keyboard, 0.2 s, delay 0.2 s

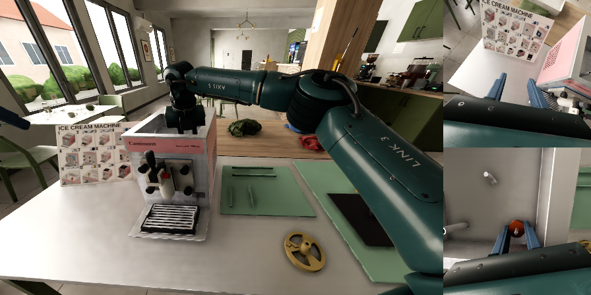R -112 233 451, -6 97 26, 98 1 20, 29. L -471 118 305, -13 77 63, 98 0 20, 45. Base. Camera 532, 0 50 86, 100 0 0

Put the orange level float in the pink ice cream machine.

R> z13
